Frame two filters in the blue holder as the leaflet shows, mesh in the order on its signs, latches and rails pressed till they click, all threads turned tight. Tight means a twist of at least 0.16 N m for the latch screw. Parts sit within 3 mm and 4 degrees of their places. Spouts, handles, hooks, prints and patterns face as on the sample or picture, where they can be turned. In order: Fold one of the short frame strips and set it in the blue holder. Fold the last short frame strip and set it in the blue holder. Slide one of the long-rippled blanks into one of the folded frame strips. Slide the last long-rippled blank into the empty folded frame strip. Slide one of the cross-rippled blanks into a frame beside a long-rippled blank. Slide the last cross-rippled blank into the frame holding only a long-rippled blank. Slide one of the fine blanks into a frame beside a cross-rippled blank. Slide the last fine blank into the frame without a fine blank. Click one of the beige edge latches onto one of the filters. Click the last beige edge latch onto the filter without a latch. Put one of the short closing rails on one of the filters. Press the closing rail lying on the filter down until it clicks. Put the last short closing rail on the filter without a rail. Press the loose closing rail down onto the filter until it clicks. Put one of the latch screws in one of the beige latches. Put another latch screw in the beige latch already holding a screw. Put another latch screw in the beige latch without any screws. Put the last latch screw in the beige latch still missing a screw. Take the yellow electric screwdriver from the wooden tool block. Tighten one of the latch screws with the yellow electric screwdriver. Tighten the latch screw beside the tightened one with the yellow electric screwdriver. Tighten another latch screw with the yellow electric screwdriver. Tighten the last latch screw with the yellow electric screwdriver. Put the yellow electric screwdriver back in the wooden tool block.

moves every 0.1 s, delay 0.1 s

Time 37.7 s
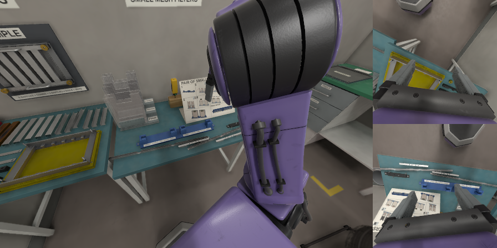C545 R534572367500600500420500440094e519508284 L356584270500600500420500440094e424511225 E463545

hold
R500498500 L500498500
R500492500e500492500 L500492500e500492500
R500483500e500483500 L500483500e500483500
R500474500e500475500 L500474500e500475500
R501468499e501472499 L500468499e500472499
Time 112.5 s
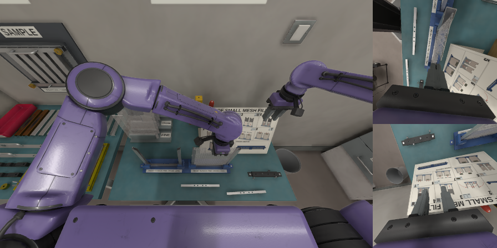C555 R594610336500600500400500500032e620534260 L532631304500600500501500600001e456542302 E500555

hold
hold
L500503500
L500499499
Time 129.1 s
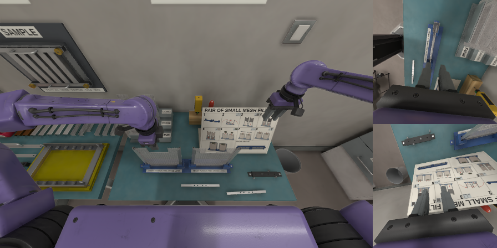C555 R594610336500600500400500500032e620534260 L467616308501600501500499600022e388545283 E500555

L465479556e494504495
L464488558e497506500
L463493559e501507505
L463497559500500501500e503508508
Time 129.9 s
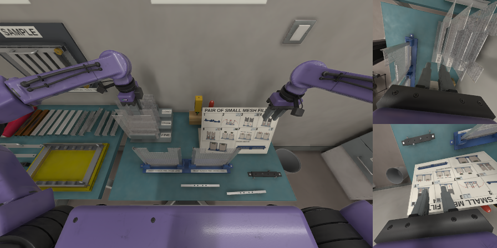C555 R594610336500600500400500500032e620534259 L443606348501600499501501600022e389548285 E500555

L466511555
L476525539e512517517
L487536521e505520511
L496532507
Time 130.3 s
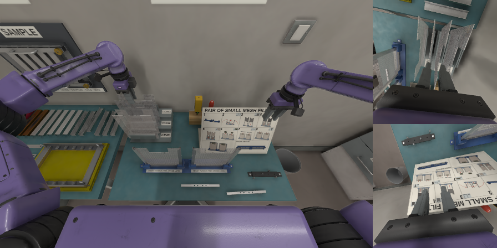C555 R594610336500600500400500500032e620534259 L433609364501600499501501600022e393551290 E500555

hold
L500506500
hold
hold
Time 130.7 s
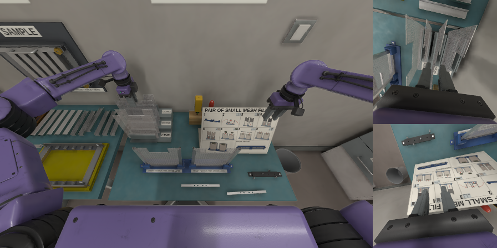C555 R594610336500600500400500500032e620534259 L432617366500600500500500600022e393554292 E500555

hold
L500507500
L500513500501500500500
L500516500
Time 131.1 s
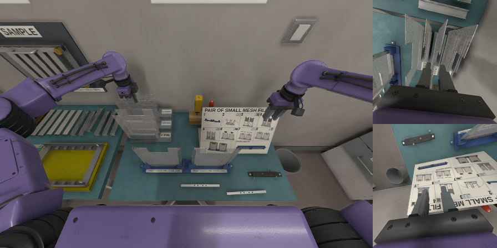C555 R594610336500600500400500500032e620534259 L432618366500600500500500600022e393555292 E500555

L500515500
L500513500
L500512500
L500508500
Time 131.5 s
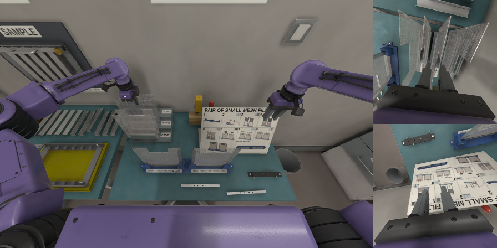C555 R594610336500600500400500500032e620534259 L432623366500600501500499600022e393557292 E500555

hold
hold
hold
L500500500500500500478
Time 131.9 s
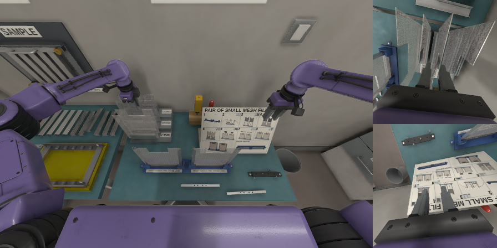C555 R594610336500600500400500500032e620534259 L432624366500600501500499600022e393557292 E500555

hold
hold
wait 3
L500483499
L500466499
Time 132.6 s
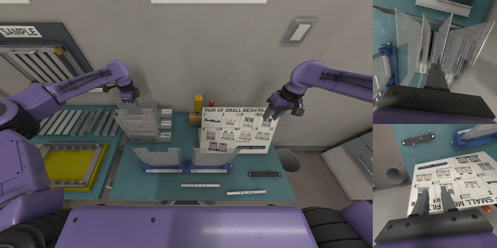C555 R594610336500600500400500500032e620534259 L432624366500600501500499600002e393557292 E500555

L500452500e501483496
L500447500e503482497
L500442500e505480497
L500437500e508476498
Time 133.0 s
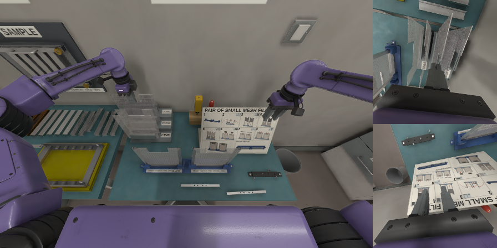C555 R594610336500600500400500500032e620534260 L432611366500600501500499600002e393552291 E500555

L501433499e510474497
L503431498500500499500
L509432494
L517436489500500499500
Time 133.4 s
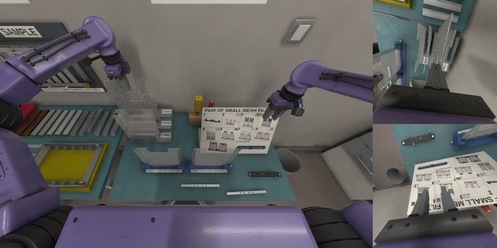C555 R594610336500600500400500500032e620534259 L433587365501600501500499600002e397541289 E500555

L529444481499500499500
L539453475e515474493
L548465469e512478493
L552475466500500499500
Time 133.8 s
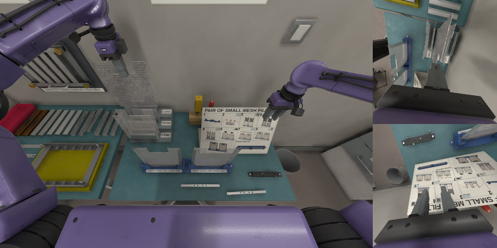C555 R594610336500600500400500500032e620534259 L442568359502600500500500600002e402532287 E500555

L555484464
L557491463
L558495462499500499500
L558497462499500498500e516487498
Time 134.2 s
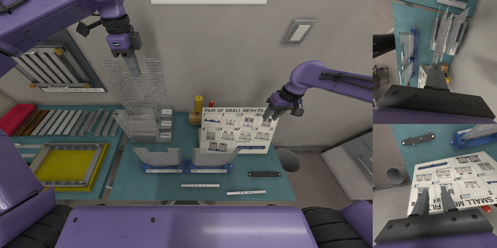C555 R594610336500600500400500500032e620534260 L461563347502600501500499600002e407526285 E500555

L558498462e518488499
L558498462e521488500
L558498462e525486499
L559498461500500499500e528486499
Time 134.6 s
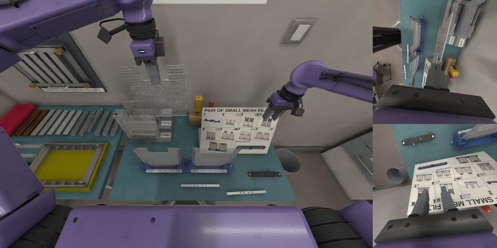C555 R594610336500600500400500500032e620534259 L480562334503600500500500600002e414521284 E500555

L559498461500500498500
L559498462
L558498462
L558498462e539489497
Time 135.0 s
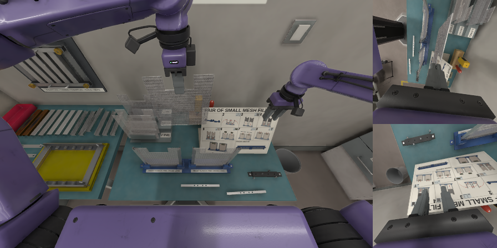C555 R594610336500600500400500500032e620534259 L498561323505600501500499600002e421517284 E500555

L558498462
L558500462500500498500
L557504463
L553508465
